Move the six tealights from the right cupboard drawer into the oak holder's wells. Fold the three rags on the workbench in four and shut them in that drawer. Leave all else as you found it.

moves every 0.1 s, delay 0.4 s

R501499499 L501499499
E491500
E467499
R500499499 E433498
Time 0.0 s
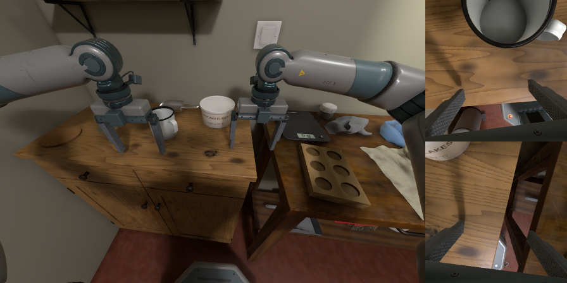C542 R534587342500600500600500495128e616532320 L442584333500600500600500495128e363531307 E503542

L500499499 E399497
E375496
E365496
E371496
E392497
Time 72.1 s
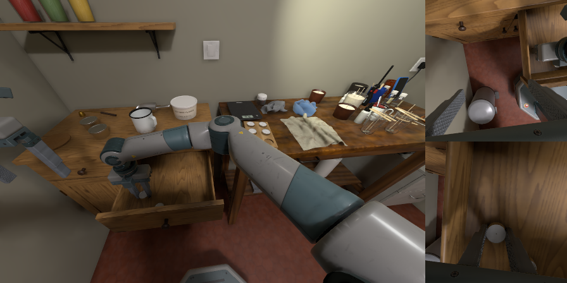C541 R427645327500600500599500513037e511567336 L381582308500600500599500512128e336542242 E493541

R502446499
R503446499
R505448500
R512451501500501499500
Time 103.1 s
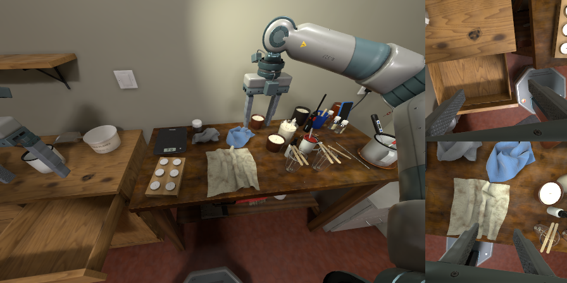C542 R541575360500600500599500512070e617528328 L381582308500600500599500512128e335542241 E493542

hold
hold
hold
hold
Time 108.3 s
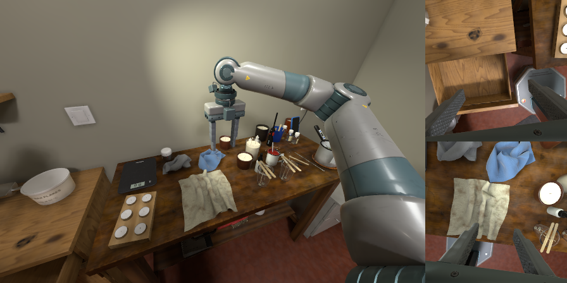C536 R513577364500600500595500532070e594530349 L367584280500600500595500532128e336544206 E481536

hold
hold
hold
R508507490494498498495e502496498
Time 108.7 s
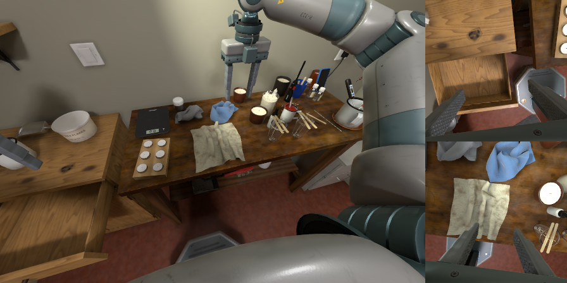C550 R523572366500600500597500525070e603525344 L371579293500600500597500525128e335539222 E486550

R516515481489495496490e505498497
R522520474484494494500e506503498
R524522472483493494495e505506499
R524522472482493494500e503506500
R524522473482493494495e502500499
R524521473482493493500e502503500
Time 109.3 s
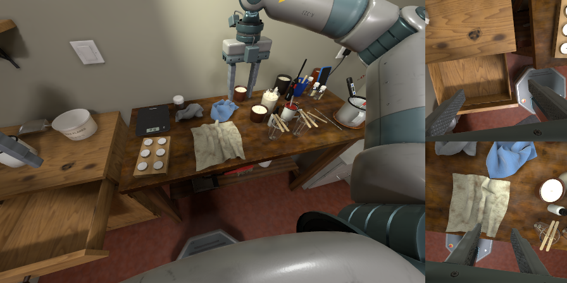C550 R526574364502600495596499526060e604524344 L372579294500600500597500525128e335539222 E486550

R524520472482493493495e499502501
R524520472482493493500e498499501
R522519474483494494500e497498501
R516513482488496496500
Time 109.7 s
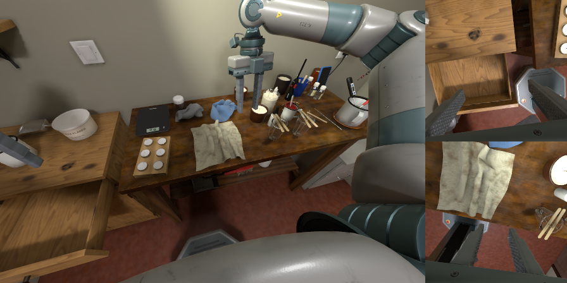C550 R533582355511596476594498535050e606525343 L371579294500600500597500525128e335539222 E486550

R509506490
hold
hold
hold
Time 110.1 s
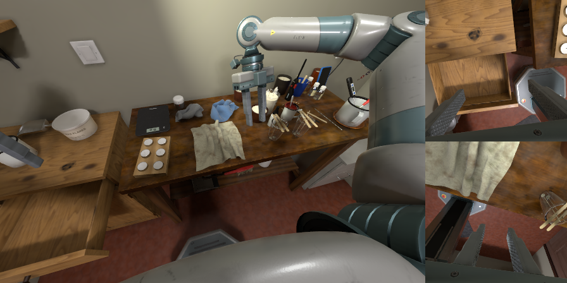C550 R541589346521588458591499542045e606525343 L371579294500600500597500525128e335539222 E486550

R496505500501505497500 L518503507500508500491
R492510501503511494500 L534507515500515500481
R489514503504516492500 L548510521500521500500
R489515504504518491500 L552510523500522500490
R488514503504519491500 L553510522500523500500
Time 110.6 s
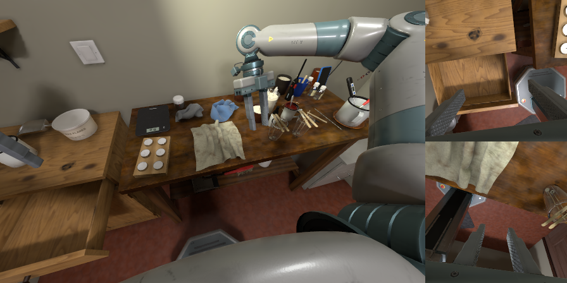C550 R543591343523585453590500544045e606525343 L371579294500600500597500525128e335539222 E486550

R488514502505519491500 L553510522501523500491e511489551
R487514502505518491500 L552511522501523500500e514491553
R488513502505517492500 L549510521500522500500
R492509501503512495500e489498504 L536507515500516499500
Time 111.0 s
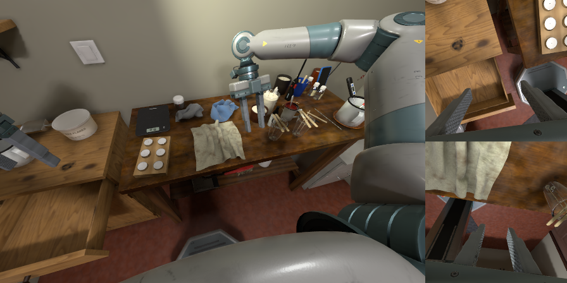C550 R540595344523585453595491530045e603526345 L384582300500600500600500505099e336537234 E486550

R496505501e494498502
Re497499501
hold
hold
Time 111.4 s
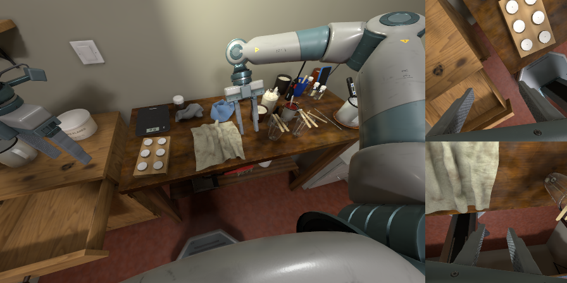C550 R535600345522585452598479508045e598526347 L401586307499600500598501479090e340534252 E486550

R501499499500500500500
hold
hold
L500500499
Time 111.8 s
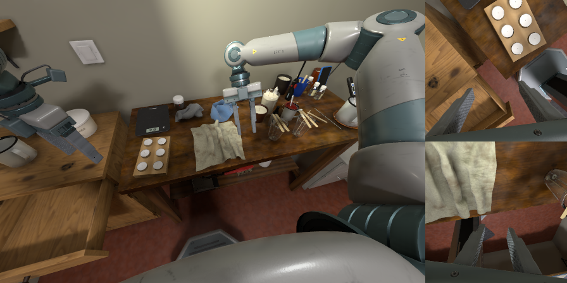C550 R534601346521585452597477502045e597525347 L406587309500600500596500471090e342533256 E486550

hold
hold
hold
R500502502503507499500 L515505507500507500495
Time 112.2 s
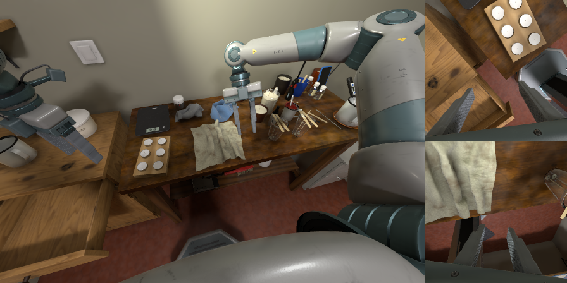C550 R534601346521585452597477502045e597525347 L406587309500600500596500471090e342534256 E486550

R499505505506514498500 L530511515500513500490
R499508508508520497500 L542517522500519501500
R499509510509521497500 L546518525500520501495
R499508509509521498500 L546519525500520500500
R498507509509521498500e510496494 L545518524501520500495e527505548
R499507508509522498500 L544518523501520499500e531505546
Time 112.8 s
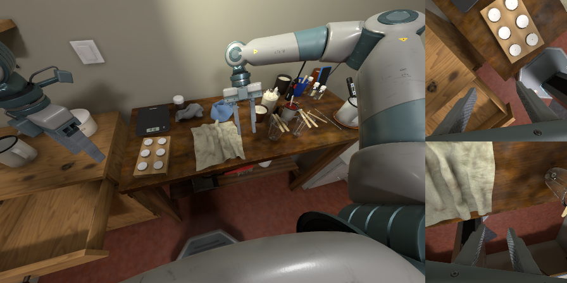C550 R534601347519586453597476496045e599525347 L410589312500600500594500466080e343534261 E486550

R499508509509522497500 L545518523501520500495
R499508509509522497500 L545519524500520499500
R499508510509521497500 L545519524500520499495
R499507510509521498500 L544519524501520499500
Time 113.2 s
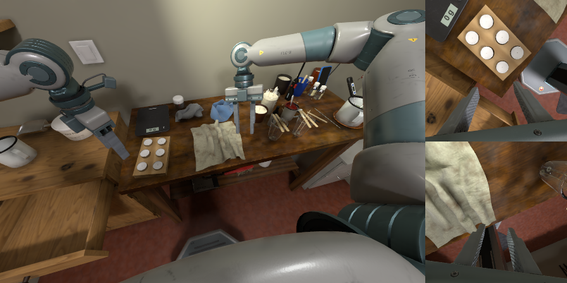C550 R533605350511590458592475470045e602525344 L424595320499600499583500445070e352536278 E486550

R498507510509521498500 L544518524501520500495
R498507509509521498500 L544518524501520500500
R499508509509521497500e503495497 L545518524501520500495
R500508510510522497500e502494497 L544519524501520500500
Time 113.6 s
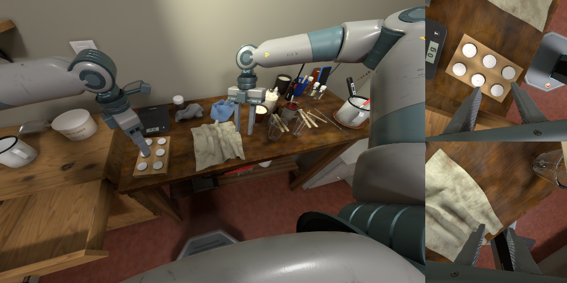C550 R533608353504594466580476445045e605524343 L439602329500600499568500427060e363538293 E486550

R499507510510522497500e502494497 L544519524501520500495
R499506510509521497500e501495498 L543519522500520499500
R499507509509521497500e500496499 L541519521501519499500
R500507510509521497500e498496500 L537521519501514499500
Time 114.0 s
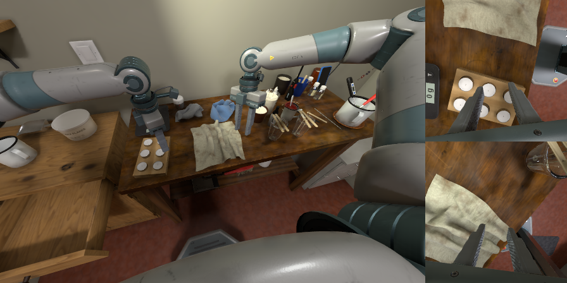C550 R532611357500597476563481425045e608523341 L454608337499600499549500413050e376543305 E486550

R500507510509521498500e497496500 L533523516
R499507509509521498500 L530523514
R499509508509520498500 L526523511
R499513506506515498500 L518516508
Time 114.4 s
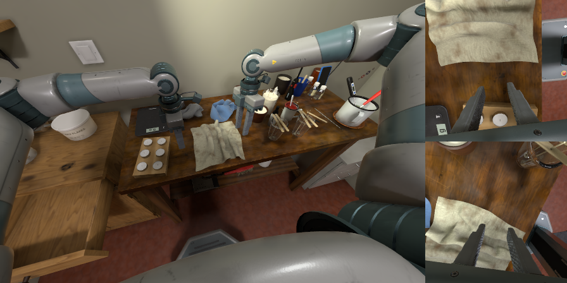C550 R532613360499599486541488410045e608521340 L469615345499600499527499404045e390547315 E486550

R499518504
R499521502
R499522501e496518508
R499515500e497515506
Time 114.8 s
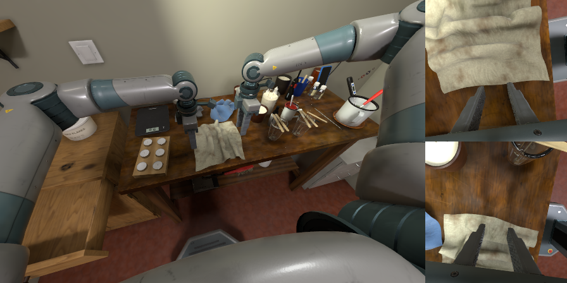C550 R532616364499600497518497402045e608519339 L480623351500600500521500402045e401552320 E486550

Re499512504
hold
R500500499
hold
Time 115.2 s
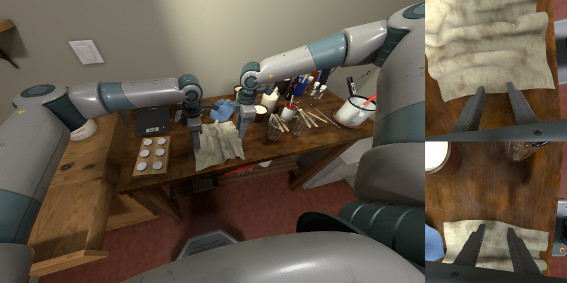C550 R532623365500600499510499401045e606522341 L482625352500600500521500402045e403553320 E486550

R499499499
hold
hold
R497498498 L498499498
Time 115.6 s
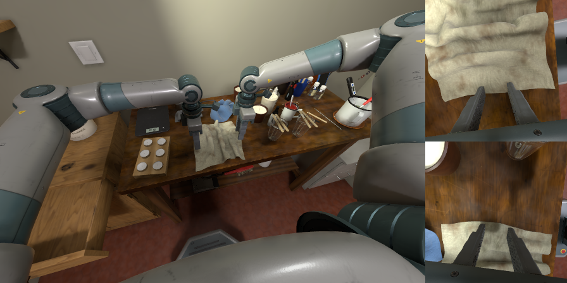C550 R532625366500600500511499401045e607525342 L482626352500600500521500402045e403554320 E486550

hold
hold
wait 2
R500506499501500500500 L500506498
R500513499 L500513498
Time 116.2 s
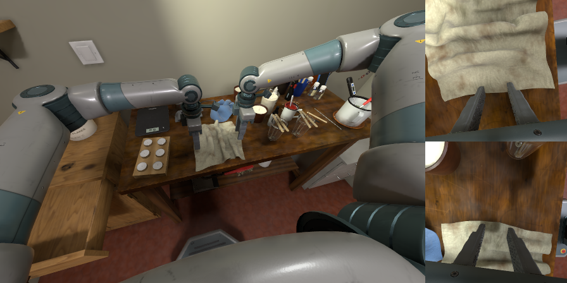C550 R531625366500600500511500401045e606525342 L482626352500600500521500402045e403554320 E486550

R500516499 L500516499
R500513499 L499513499
R500509499 L499509499
R499506498 L499506498500500500500
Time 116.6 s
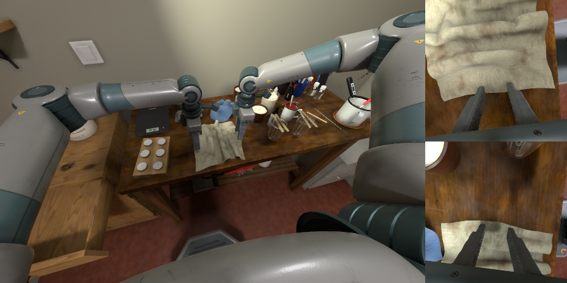C550 R531626366500600500511500401045e606525342 L482627352500600500521500402045e403554320 E486550

R499503498
hold
hold
R499503499500500500494 L499504499500500500494
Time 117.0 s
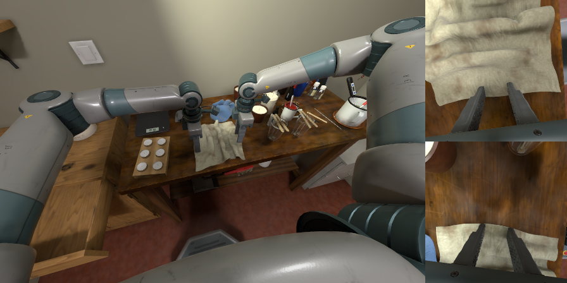C550 R531631366500600500511500401045e606528343 L482631352500600500521500402045e403557320 E486550

Le502498501
hold
hold
R500503499500500500495 L499504499500500500495
hold
